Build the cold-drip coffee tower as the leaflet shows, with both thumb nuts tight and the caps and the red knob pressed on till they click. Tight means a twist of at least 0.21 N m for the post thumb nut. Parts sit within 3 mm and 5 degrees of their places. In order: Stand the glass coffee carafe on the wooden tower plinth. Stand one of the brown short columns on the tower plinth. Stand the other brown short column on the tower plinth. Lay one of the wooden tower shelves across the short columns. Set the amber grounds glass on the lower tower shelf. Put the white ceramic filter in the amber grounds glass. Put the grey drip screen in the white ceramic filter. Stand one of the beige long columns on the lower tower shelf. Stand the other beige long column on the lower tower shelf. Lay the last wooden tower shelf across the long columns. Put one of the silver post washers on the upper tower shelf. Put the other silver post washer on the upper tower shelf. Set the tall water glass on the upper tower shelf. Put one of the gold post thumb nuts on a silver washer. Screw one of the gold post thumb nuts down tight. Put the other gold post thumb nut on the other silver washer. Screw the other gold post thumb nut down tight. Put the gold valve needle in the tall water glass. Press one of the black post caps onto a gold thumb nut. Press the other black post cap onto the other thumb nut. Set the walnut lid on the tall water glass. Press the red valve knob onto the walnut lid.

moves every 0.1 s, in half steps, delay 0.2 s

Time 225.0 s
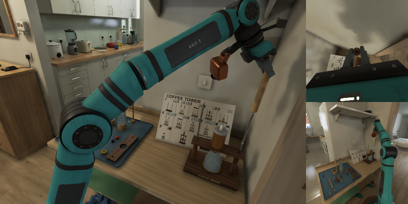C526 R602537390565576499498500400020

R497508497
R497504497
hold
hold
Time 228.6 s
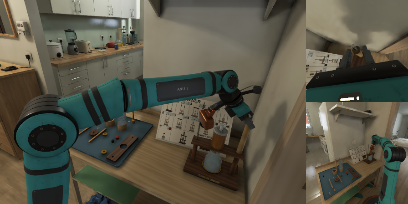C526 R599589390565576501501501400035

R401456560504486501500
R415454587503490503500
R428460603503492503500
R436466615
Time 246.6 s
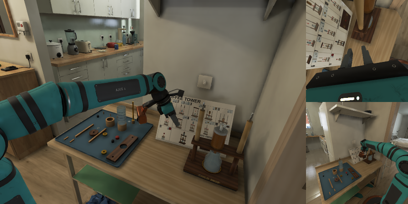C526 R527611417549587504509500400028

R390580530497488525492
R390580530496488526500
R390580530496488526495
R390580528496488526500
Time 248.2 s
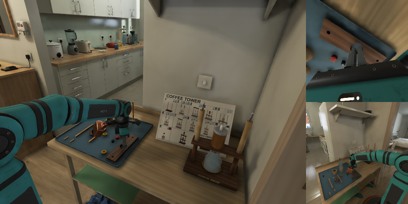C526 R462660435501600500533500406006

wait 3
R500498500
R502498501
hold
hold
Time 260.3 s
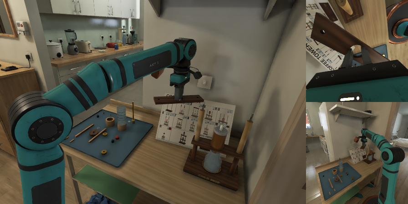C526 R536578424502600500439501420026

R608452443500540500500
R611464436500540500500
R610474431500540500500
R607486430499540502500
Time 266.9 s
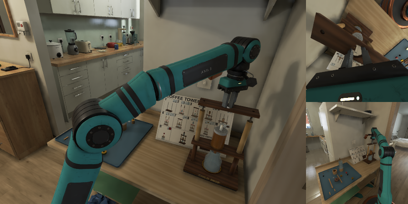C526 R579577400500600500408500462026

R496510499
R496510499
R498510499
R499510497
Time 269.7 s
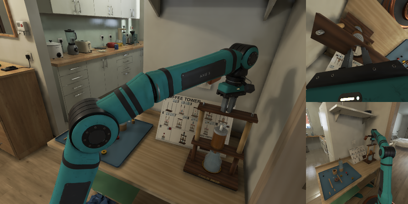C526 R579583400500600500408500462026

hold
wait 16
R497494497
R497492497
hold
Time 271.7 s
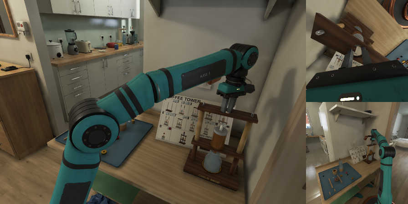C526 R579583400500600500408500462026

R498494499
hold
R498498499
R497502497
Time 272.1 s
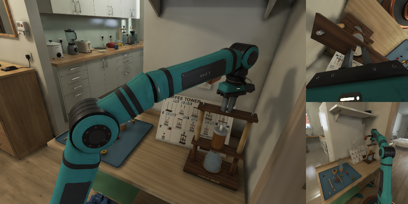C526 R579582400500600500407500462026

R497506497
R497508497
R498508499
R498510499
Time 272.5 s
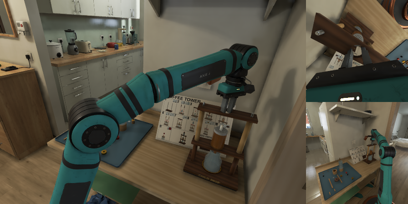C526 R579583400500600500407500462026

R498508499
hold
hold
hold
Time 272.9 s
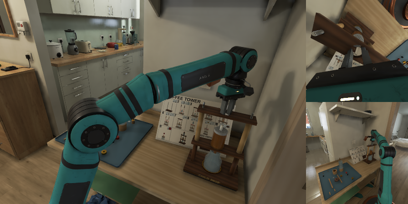C526 R579586400500600500408500462026

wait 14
R497496497500498500490
R497496497500498500490
hold
hold
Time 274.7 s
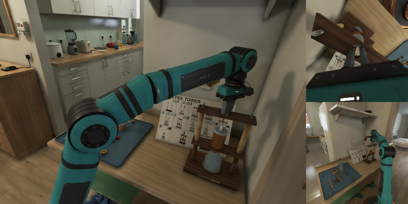C526 R579585400500600500408500461016

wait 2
R499482497500500500497
R496464499502500501497
R488446504
R472438513
R444438528
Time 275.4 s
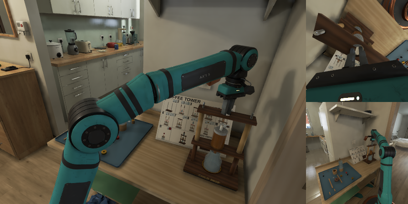C526 R578582400499600500408499461013

R418444541
R397460550500502500500
R387476555
R382498555
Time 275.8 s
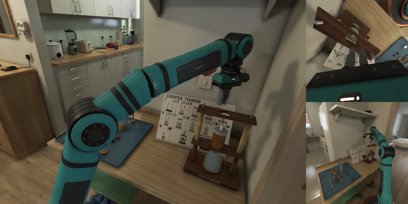C526 R569572406499600500408500461013

R382514555
R384528551
R386538550503500499503
R387546548
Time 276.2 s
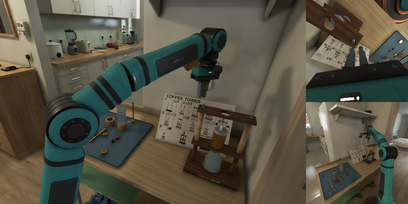C526 R549572416499600500407499462013

R388552546
R388556545500502500500
R390558545500502500503
R391558543
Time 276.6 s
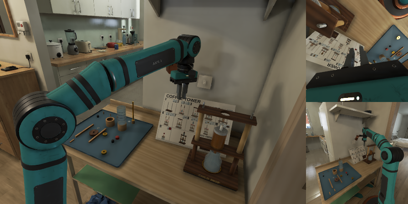C526 R529581425500600500407500462016

R391560543
R391560543
R391560543502500501504
R391560543
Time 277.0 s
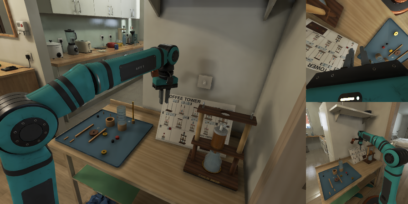C526 R510592433501600500407500463019

R391562543502502501500
R391562543
R393562544502502501503
R393562544
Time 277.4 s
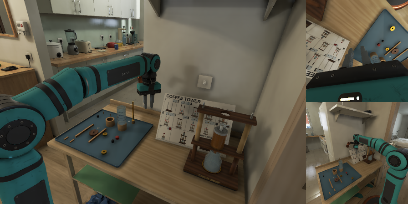C526 R491603441501600500407501463023

R393564544
R393564544
R393562544502500501500
R393562544
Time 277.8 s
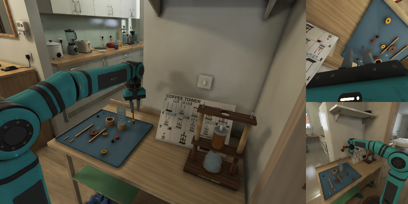C526 R473615449501600500407501464026

R393562544502500501503
R395564545
R395566545502502501500
R396568546
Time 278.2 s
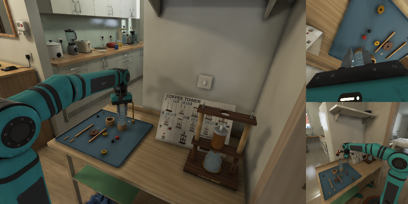C526 R454626457501600500407501464029

R398568548
R399570549
R401572550
R403572550499502502500
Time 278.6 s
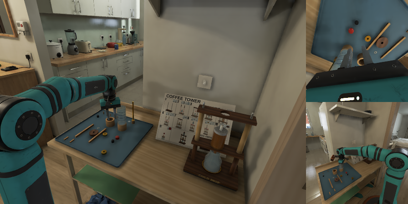C526 R436639466502600501406502465029

R408574550
R417568547
R431560540501500503500
R450542530
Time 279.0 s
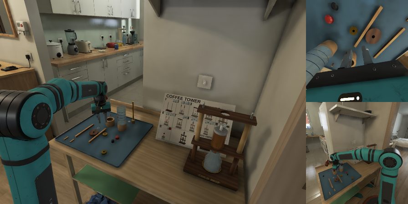C526 R419652475501600500406501466029

R467528519
R483514511
hold
hold
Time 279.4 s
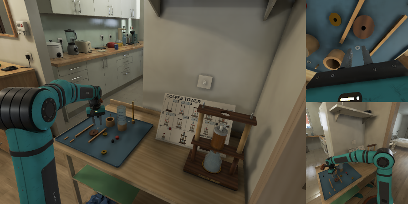C526 R411660480501600500406501466029

hold
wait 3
R503498499
hold
hold
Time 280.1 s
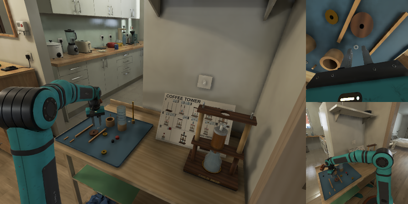C526 R410660480500600500406500466029

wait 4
R502510501
R503524503499502502500
R502534505
R503534503
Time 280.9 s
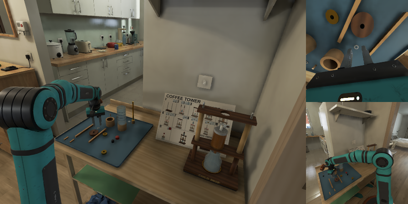C526 R411661481500600500406500466029

R500522500
hold
hold
hold
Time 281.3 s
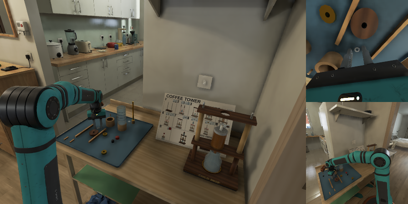C526 R411667481499600500406499466029

hold
R501498498500500500497
hold
R501498498500500500497
R501498498500500500497
hold
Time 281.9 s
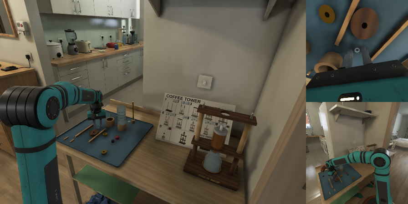C526 R411667481500600500406500466025

R499498497500500500497
hold
R498498499500500500497
hold
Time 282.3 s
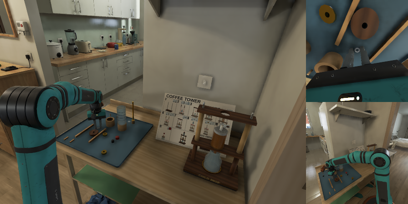C526 R411667481500600500406500466020

R500498500500500500497
hold
R501498498500500500497
hold
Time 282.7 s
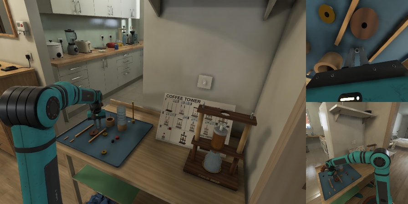C526 R411667481500600500406500466015

hold
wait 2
R501482498500500500493
R503464497
R516440491
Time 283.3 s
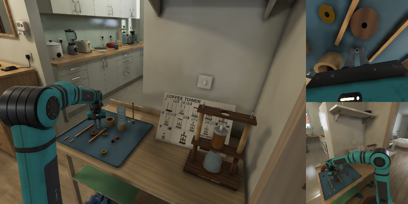C526 R411666481500600500406500466014

R534426483
R560416472501500498500
R581414463
R596416458501500496500
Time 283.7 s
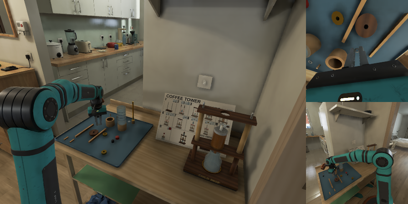C526 R416655479500600500406500466014

R603420456
R605426457
R607430456501500498500
R609432457501500496500
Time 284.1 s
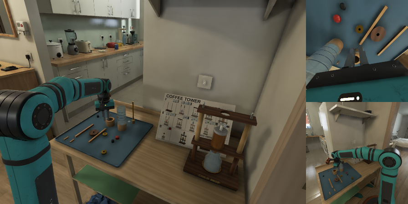C526 R433641472501600501406501466014

R609432457
R611434457
R611434457
R614436456500500496500
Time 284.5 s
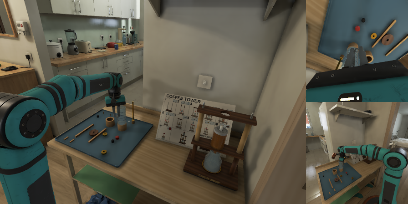C526 R452630464502600502406502466014

R614436456
R613438458
R613438458
R613438458501500496500
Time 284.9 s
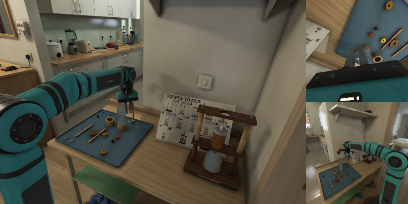C526 R472618457503600502406503466014

R614438456
R614438456
R613438458
R613438458499500497500
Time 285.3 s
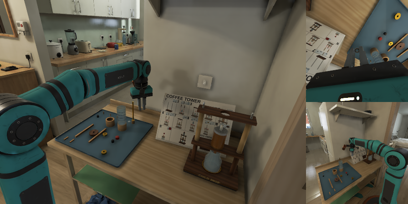C526 R492608449504600503406505466014

R613438458
R613438458500500496500
R611438457
R611438457
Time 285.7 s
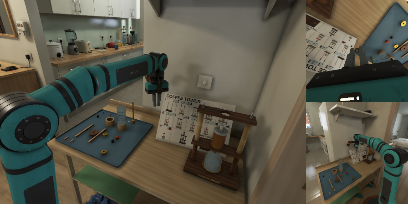C526 R512597442504600503406505466014

R612438455
R612442454499502497500
R612444449
R612448445501500496500
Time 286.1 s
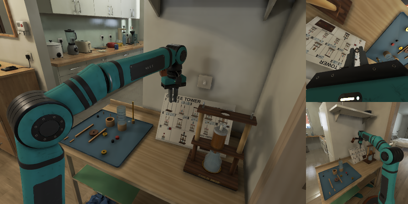C526 R532587435505600503406506466014

R611452440501500496500
R611458436
R610462433500500496500
R609466431
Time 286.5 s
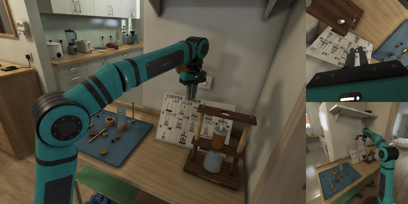C526 R552578425507600504406508467014

R608470426
R607470424498500499500
R606472421497502501500
R603472422497502503500
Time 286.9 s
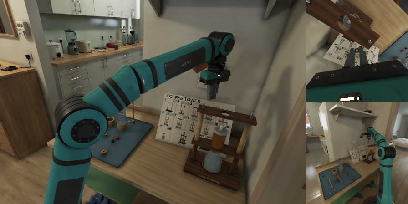C526 R571573412508600504406509467014

R603474422496500505500
R598478424495500509500
R590486428495500509500
R572500442495500509500
